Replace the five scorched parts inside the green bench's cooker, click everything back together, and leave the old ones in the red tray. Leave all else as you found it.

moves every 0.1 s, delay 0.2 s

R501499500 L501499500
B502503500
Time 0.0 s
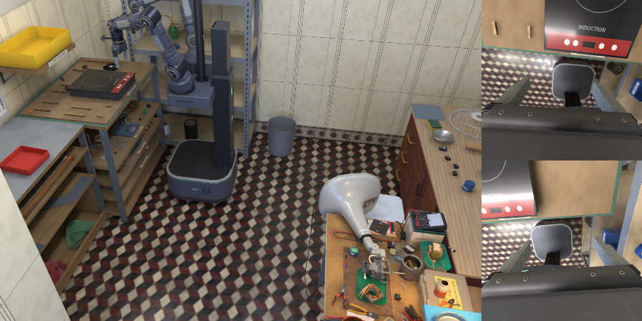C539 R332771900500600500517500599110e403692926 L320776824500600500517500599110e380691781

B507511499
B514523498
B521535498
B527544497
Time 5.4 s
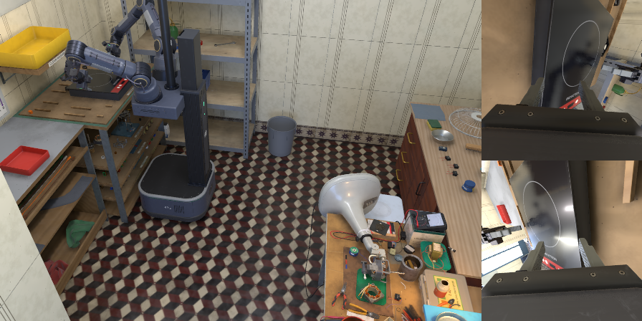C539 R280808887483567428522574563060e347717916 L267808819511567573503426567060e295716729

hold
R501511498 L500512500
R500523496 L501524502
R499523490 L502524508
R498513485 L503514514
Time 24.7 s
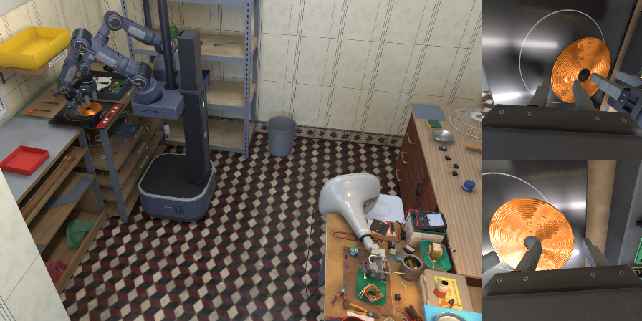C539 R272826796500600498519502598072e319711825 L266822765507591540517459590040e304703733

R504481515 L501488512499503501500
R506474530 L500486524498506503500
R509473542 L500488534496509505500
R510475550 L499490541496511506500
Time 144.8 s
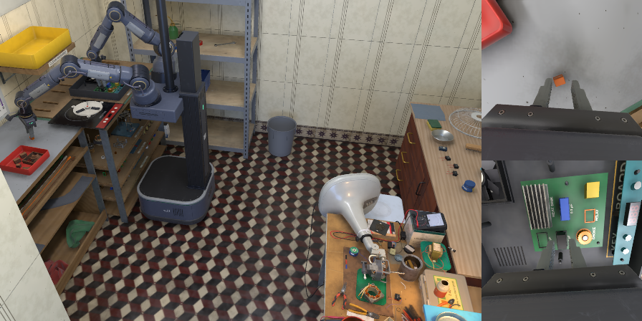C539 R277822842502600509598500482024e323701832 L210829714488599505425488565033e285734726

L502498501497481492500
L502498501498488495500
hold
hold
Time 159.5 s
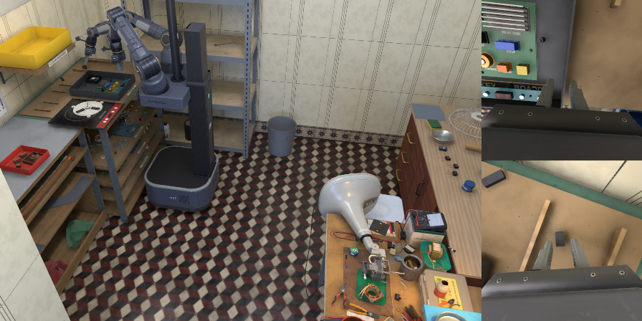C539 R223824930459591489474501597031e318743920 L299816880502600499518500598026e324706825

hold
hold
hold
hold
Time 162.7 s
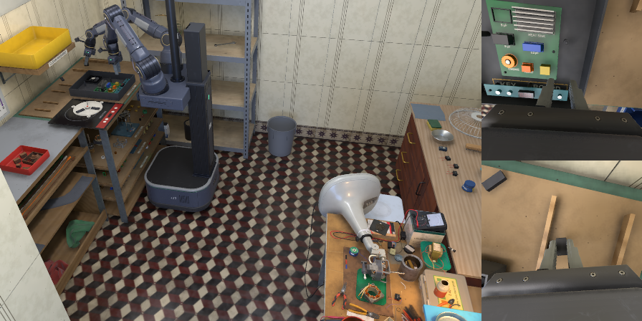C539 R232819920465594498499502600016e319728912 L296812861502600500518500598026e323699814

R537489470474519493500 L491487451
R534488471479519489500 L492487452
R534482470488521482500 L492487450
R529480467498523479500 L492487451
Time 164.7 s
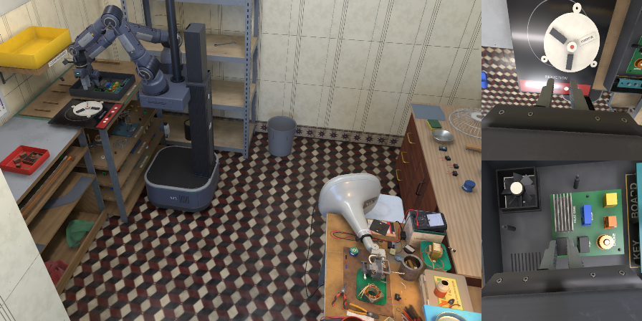C539 R267824844508591542598500482016e325726832 L279789772502600500519500598026e339683758

hold
hold
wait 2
R501500502 L501499503
hold
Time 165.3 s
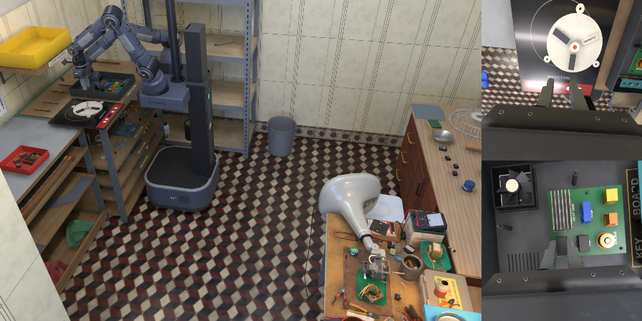C539 R267824844508591542598500482016e325726832 L279789772502600500518500598026e339683758

L501499503
R501499502
hold
R501499501
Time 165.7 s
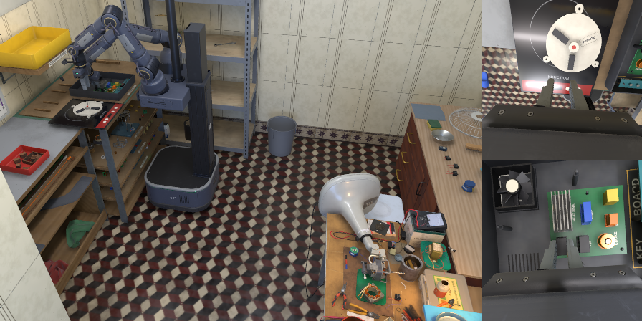C539 R267825844508591542598500482016e325726832 L279789772502600500518500598026e339683758

R501499500499500503500
R501500500497500507500
R501500500496500510500
R501500500496500511500
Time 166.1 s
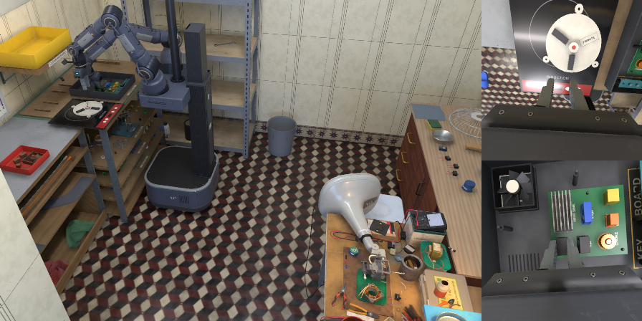C539 R267825844504592540598504482016e327724832 L279789772502600500518500598026e339683758

R501501500497500508500
R501503500
R503504502
R505502503
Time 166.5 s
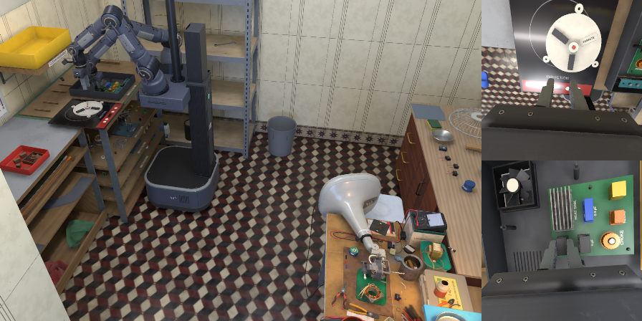C539 R267826844494593536597514481016e330720831 L279789772502600500518500598026e339683758

R505500503501500496500
R502500502504500490500
R501502501505501488500
R500504500504501490500
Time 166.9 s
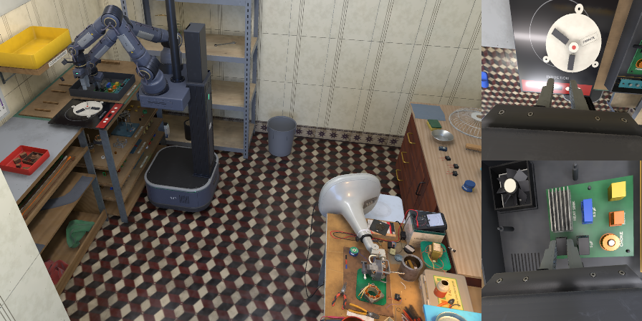C539 R267826845499592538598509482016e328722831 L279789772502600500518500598026e339683758

R501503500501500495500
hold
hold
R501505501
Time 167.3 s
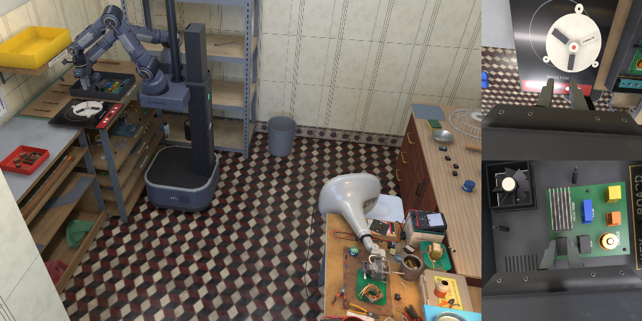C539 R267827844507591541598500481016e325727832 L279789772502600500518500598026e339683758

R501509502
R502513503500500500500
R502515504
R502515504
hold
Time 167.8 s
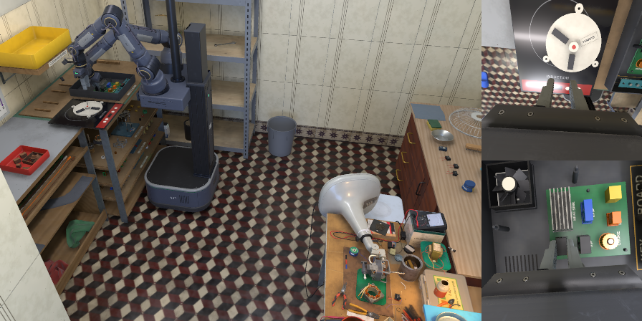C539 R267827844507591542598501481016e325728832 L279789772502600500518500598026e339683758

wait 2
R502510503
R502504502
R502500501
R502496500
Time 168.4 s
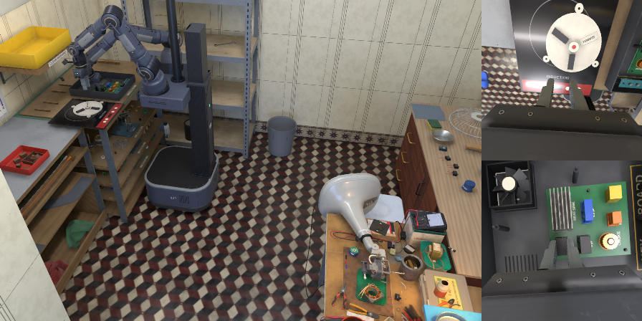C539 R267827844507591542598500481016e325728832 L279789772502600500518500598026e339683758

R501495500
hold
hold
hold
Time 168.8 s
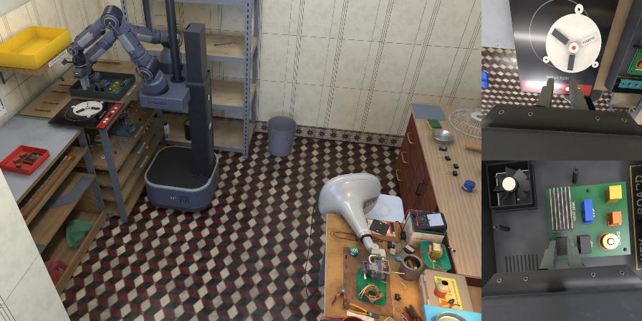C539 R267826844507591541598500481016e325726832 L279789772502600500518500598026e339683758

R501501501500500499510
R502503501500500499508
hold
hold
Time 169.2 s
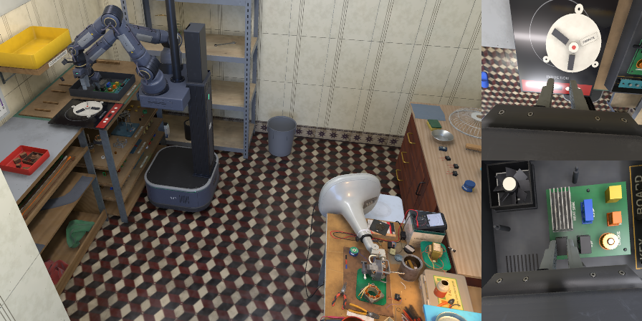C539 R267827844508591541598500481022e325727832 L279789772502600500518500598026e339683758

hold
hold
hold
R501498501
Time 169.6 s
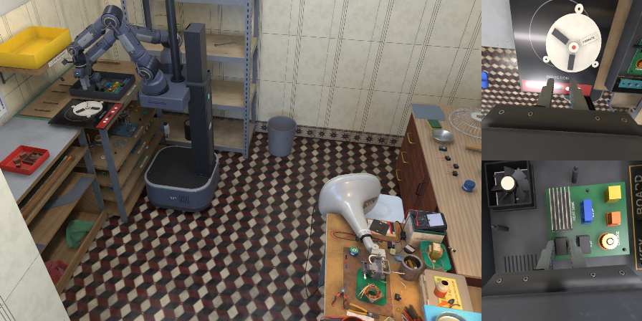C539 R267827844508591541598500481024e325727832 L279789772502600500518500598026e339683758

R501493501
R501487501
R501485500
R501486500
R501491501
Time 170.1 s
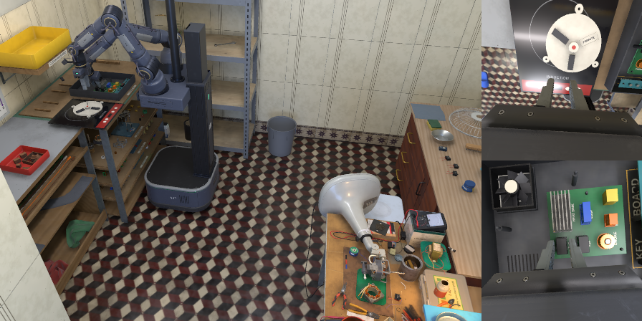C539 R267823844508591541598500481024e326725832 L279789772502600500518500598026e339683758

hold
hold
hold
L497513505500494500514
L493528510500487501500
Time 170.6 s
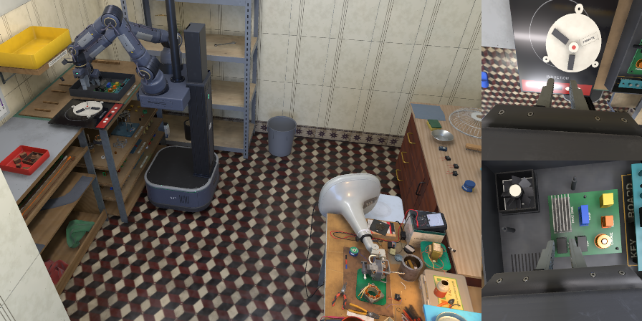C539 R267821844508591541598500481024e326723833 L279789772502600500518500598026e339683758

L489542514500481501500
L487547517500478501500
L486551518500476501500
L486549517499477501500
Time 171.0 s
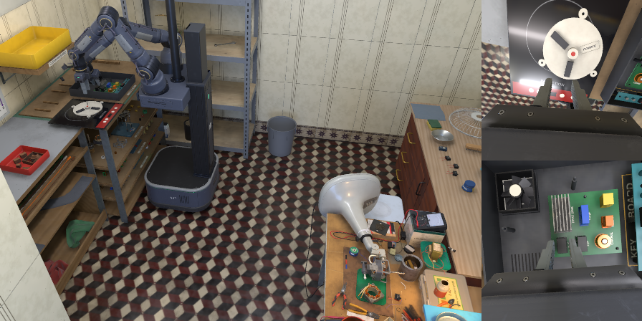C539 R267821844508591541598500481024e326723833 L275801776501600500499500600040e326688764

L490538513500482501500
L493526509500488501500
L497513505500493501500
hold
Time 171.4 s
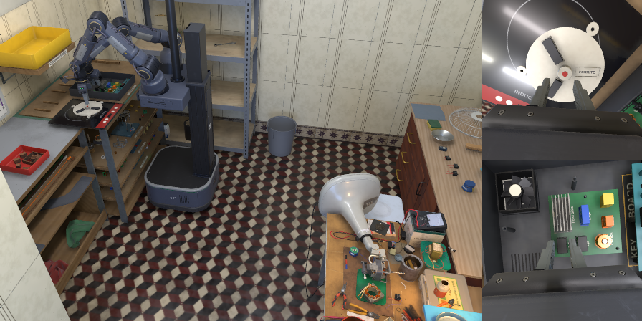C539 R267821844508591541598500481024e326723833 L270820782501600500471500596040e313697772

hold
hold
hold
hold
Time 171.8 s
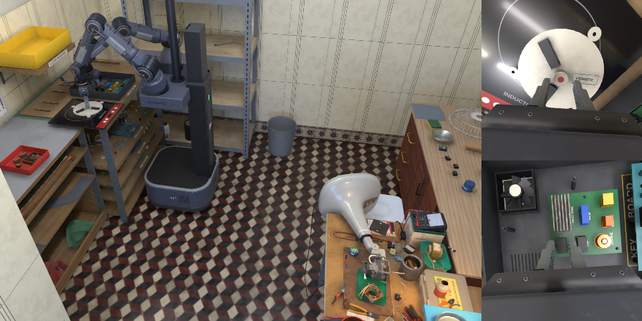C539 R267821844508591541598500481024e326723833 L269822783500600500467500594040e312698773

L500505500
L500510500501501500500
L500513499
L500511499501501501500
L501506500500501501500
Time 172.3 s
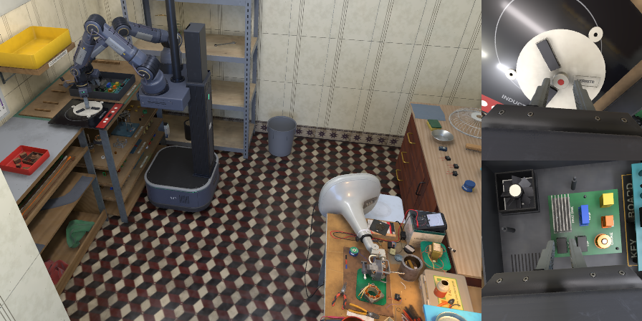C539 R267821844508591541598500481024e326723833 L269825783500600501468499595040e310700773

L501502501
hold
hold
L501499501500500500460
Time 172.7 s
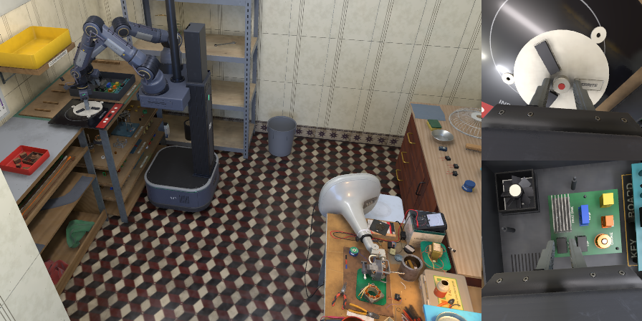C539 R267821844508591541598500481024e326723833 L269827783500600501468499595040e308701773

hold
hold
hold
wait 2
R501499502500499500500 L501497501
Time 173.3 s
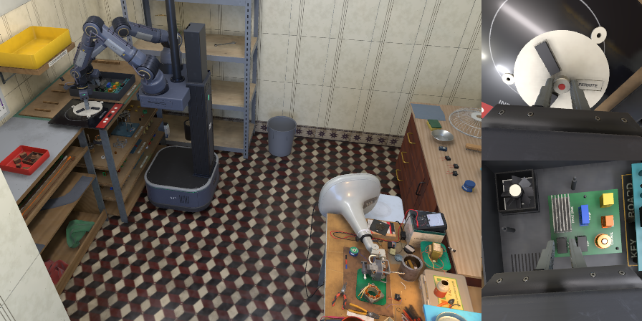C539 R267821844508591541598500481024e326723833 L269827783500600501468499595029e308701773

R502497509497493498500 L501488504
R504495518494485495500 L501478509
R506493526492478492500 L500471522
R507492532491473491500 L499469534
R507491534490470491500 L498476546
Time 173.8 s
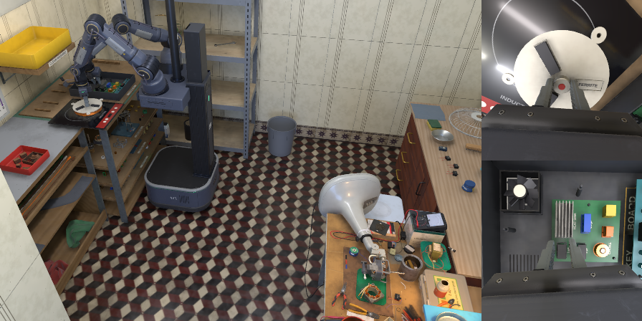C539 R268820850507593537600493500024e326717839 L269820786500600501468499595029e312697774

R507491533489470492500 L499487550
R507491533490470493500 L499495553
R507491534490469494500 L498497555500499500500
R507491533490469495500 L498498555
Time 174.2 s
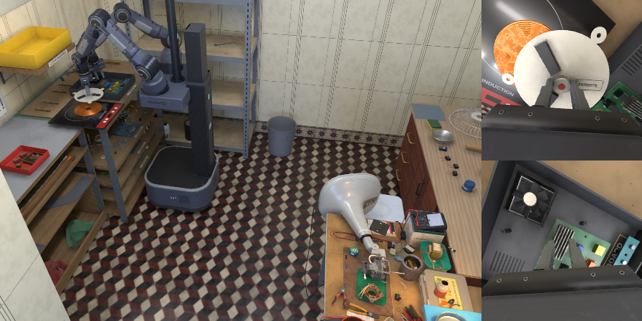C539 R271816864505597525589485542024e326707857 L268814806500600501468499595029e315696785

R507490533490469495500 L498498555
R507490533491469496500 L498498554
R507491533491469498500 L498498553500500500500
R507491532491469499500 L498499553
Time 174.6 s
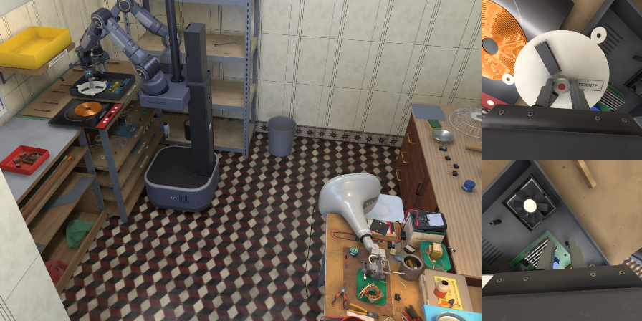C539 R273813877503599513562488578024e328700877 L267814828500600500467500595029e314699798

R507491530492471499500 L499499552
R505493524494476500500 L499500546
R504495517496483501500 L499503536500499500500
R502497508498491500500 L499509519
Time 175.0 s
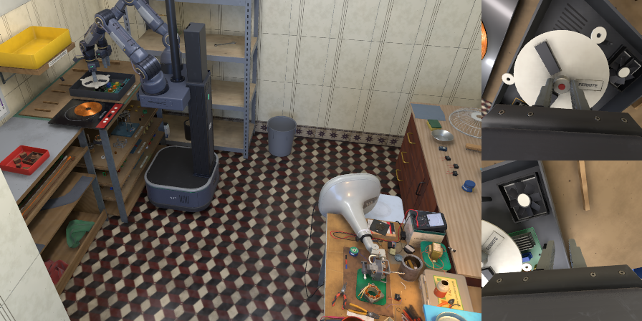C539 R276810889500600502526498596024e333698894 L266814849500600500467500595029e314705811

L500514507
R501499499 L501510500
L501504498
hold
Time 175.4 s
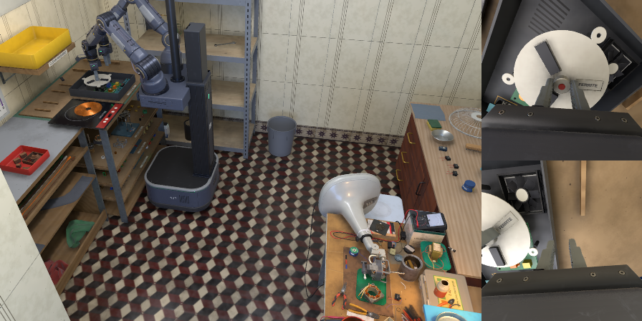C539 R276809892500600500518500598024e334698897 L266818855500600500467500594029e312710816

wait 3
R501500498
L500498498
hold
hold
